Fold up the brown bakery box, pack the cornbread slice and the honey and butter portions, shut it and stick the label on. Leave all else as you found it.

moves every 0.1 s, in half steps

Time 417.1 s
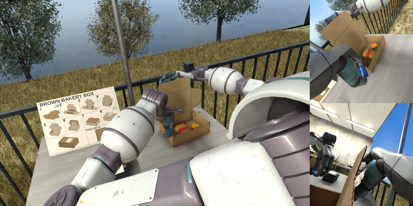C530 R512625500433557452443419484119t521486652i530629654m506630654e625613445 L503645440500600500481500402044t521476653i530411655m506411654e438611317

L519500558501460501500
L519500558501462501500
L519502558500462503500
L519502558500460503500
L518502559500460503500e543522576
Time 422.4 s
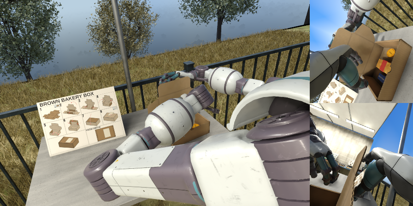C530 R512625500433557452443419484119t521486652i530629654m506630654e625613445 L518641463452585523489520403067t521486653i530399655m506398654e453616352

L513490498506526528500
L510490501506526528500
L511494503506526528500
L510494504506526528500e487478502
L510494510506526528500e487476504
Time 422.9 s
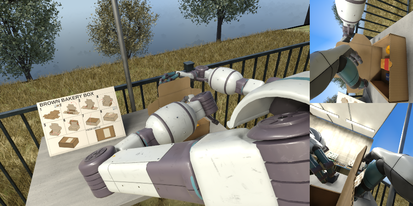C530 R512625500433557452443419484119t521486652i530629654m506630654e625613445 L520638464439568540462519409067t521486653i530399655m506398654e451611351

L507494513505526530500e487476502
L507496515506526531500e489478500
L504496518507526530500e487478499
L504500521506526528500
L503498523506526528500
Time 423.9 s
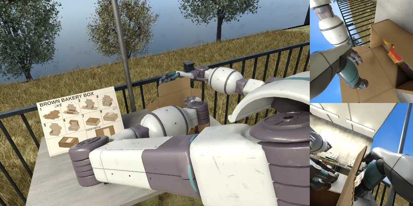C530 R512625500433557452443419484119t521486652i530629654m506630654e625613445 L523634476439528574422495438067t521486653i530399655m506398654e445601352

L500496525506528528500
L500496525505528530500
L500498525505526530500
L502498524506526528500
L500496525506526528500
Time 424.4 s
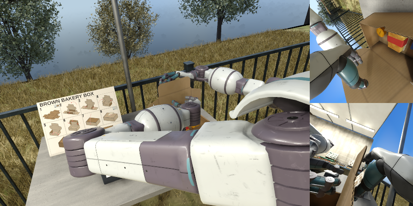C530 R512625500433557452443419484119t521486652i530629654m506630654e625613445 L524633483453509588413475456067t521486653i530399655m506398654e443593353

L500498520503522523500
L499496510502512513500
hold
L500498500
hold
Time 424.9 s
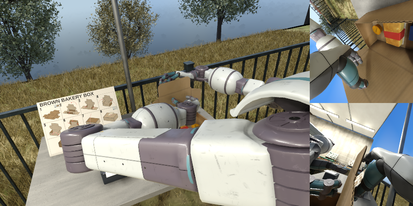C530 R512625500433557452443419484119t521486652i530629654m506630654e625613445 L524632485459505591413469463067t521486653i530399655m506398654e442589354

R503500494501500501500 L499500507501500499500
R507500487503500503500 L496502516503498500500
R510502479503500503500 L495502523503498500500
R511500477504500504500 L495502526504498501500e509504511
R514498474507494507500 L496502518504500501500
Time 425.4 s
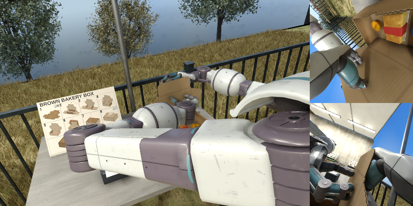C530 R514625496432557454445419482119t521486652i530629654m506630654e630617443 L523632490458502591413469461067t521486653i530399655m506399654e443591355

R517498472513486513500 L499502507506500503500
R517500466520480514500 L497502503506498503500m500500501
R515502464524478512500t505500501 L496502501506496503500
R512504465526476508500 L496500501506496503500
R509508465527476504500t509501501i503501500 L496500501506496503500
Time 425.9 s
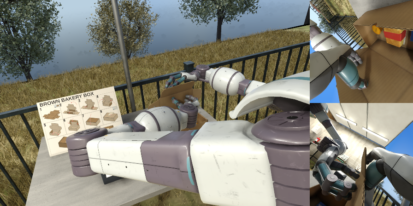C530 R518625489435560453458420457119t515484650i527629654m506630654e629616443 L524633488458497591414469459067t521486653i530399655m506399654e444594355

R507510465528478497500t511502502i504501500 L496500501504498501500t501499500
R501510467528482491500t512503502e510482513
R497510472525486486500t513503502i505502500 L492496509501500501500
R494512475525490480500t514503502i505501500 Lt500497500
R491516477524494476500t515504502i505501500 L492498511m500498502
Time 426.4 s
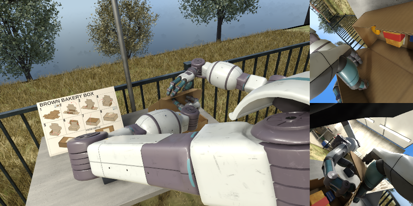C530 R518627484447576461459437434119t516484651i530630653m506630654e629611446 L525633487458494591414470458067t522487653i530399655m506400654e444597353

R487516479524498473500t516504502 Lt500496500m500497502
R487518482521502470500t517505502
R486518483519504471500t517506503i501499501
R490516487514506477500t518506503i500498501 Lt499495500m501496502
Rt518507503i499498501
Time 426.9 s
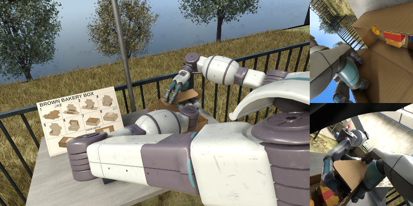C530 R516631482463589473451457424119t520484651i533632653m506632654e628605449 L525633486459494591414470459066t522487653i530399655m505402653e444596353

R497508492t517508503i498497501 Lm501494502
R499508493500508494500 Lm501493503
Rt517509503i498497501m500498501 Lt499495500m501492503
R497508492i498498500 Lm501491503
Rt517510503i498499500
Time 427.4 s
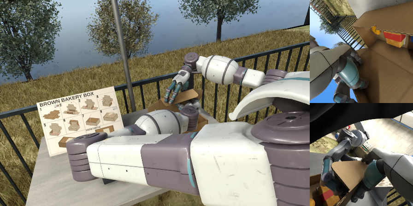C530 R516631483464589472451456424119t521484651i531629654m506631654e627605449 L525633486459494591414470459064t522485653i530399655m506402653e444597353

Ri498499500 Lm501491503
Rt516511503 Lm501490503
Rt516512504i498502499
Rt517513504 Lm500489503
Rt517514504i499503499 Lt499499500m500489504
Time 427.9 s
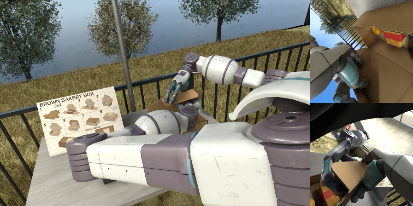C530 R516631482464589472452457424119t521483651i530627654m506630655e627605449 L525633486460494591414470460063t521483653i530399655m506401653e444597353

Rt517514504i499503499m500499500 Lm500488504
R499506493500510497500t510511504i499501500 Lt500497500i500501500m500495503
R500500506493510507500t503509503i500499500m500499500 L488498521499498499500t500499500m500498501
R503494520483510520500t501511502i501500500e507516493 L485498524499502499500t500496500i500503500m500500501
R505490530476510527500t501514502 L487500516500502500500t501494500i500504500m500502500
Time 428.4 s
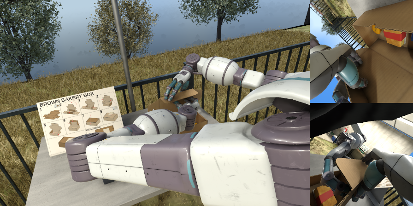C530 R516629485456583466455447428119t518488652i529631653m506630655e626605449 L524633488462494592413470462061t520481653i530400655m506399654e444596352

R509490534473510527500t502513502 L494502494
R510492532471510527500t503512501m500501500 L491510458491504497500t501495500i500503500m500504500
R509490531469508526500t502511501 L477510430479510493500t500503500i500501500m500501500e454450447
R505490530468510522500t501511500 L452506426472514489500e443420436
R499492535468514516500t500511500 L441504437469516489500i500499500
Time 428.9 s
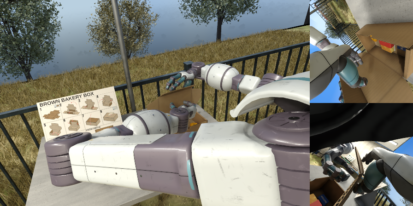C530 R517625492437560451465422449104t521506653i530630654m506631655e620609446 L518636476468509594409470472056t521480653i530404655m506403654e437588343

R495494542466518512500t500510500 L434502450467518488500
R496494547469520509500t500510500 L434500458467518488500
R520490542479514504500t500513500i500493502m500497500 L436498465470516488500
R550484538t501524498i499484504m500492501 L437498472473514490500
R571478539499502501500t500502500i500496501m500497500e533478515 L435496481476512490500
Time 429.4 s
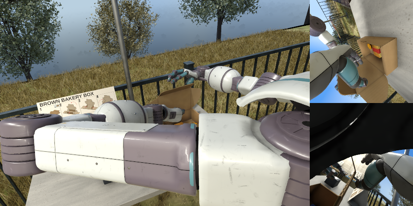C530 R521622502429548448464412468082t521523653i530623656m506628655e617607446 L505637467483532593404474491058t521481653i530403655m506403654e428564331

R577480539i500498499m500496500e534474517 L425494494476512490500
R578478540503502500500i500499498m500495499e534472517 L412494504476510490500
R580476539513502498500i500493499m500491500e548478516 L401490518477510492500
R584474537524504495500i500490500m500490500e568484513 L398490527480510495500
R580480530531506494500i500489500m500489500e581494509 L428492522486506497500
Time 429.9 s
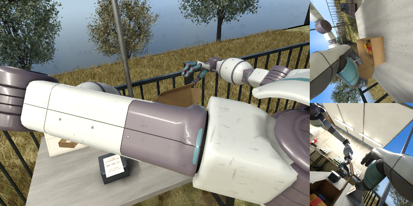C530 R543616513428554456462417460075t521519653i530612655m506616655e629602450 L481636468496550587402481506058t521481653i530403655m506403654e430539335

R567478523535508495500i500489500m500489500e583496503 L469494512
R554484516537508497500i500489500m500489500e581500500
R550484512538508495500i500491500m500489500 L499500499
R547488512538508495500i500496500m500495500
R545486514538508495500i500497500m500495500
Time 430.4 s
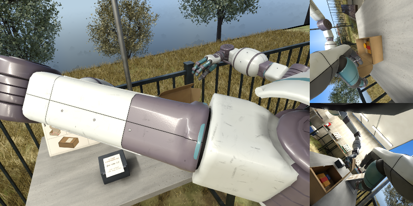C530 R556613518429568482455436437061t521519653i530599655m506601655e650602451 L480635469496551586402481507058t521481653i530403655m506403654e432536337

R543492511537508497500t500505499i500495499
R538498504537508497500t501518497i500487498m500493498
R531506497537506497500t500499500i501500500m500498500
R525510491537506497500i500504501
R515520484535508495500i500507501e568516474
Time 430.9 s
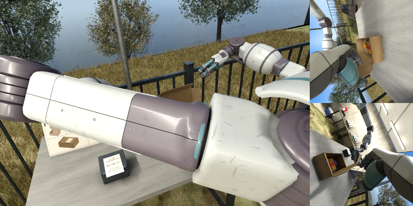C530 R565614519431571510449461423055t521521653i530596655m506597654e667604447 L480635469496551586402481507058t521481653i530403655m506403654e432536337

R505530477535508495500e569520470
R498538470538508495500
R495546465538508495500
R491546463537508497500
R488548461537508497500
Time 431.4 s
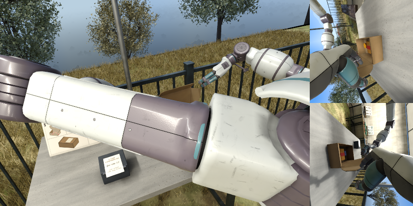C530 R564624513436567538442490419058t521519653i530597655m506597655e684611438 L480635469496551586402481507058t521481653i530403655m506403654e432536337

R488550461537506497500
R488550461537506497500
R488550461537508497500e545516463
R490548462537508497500
R493532473525504497500
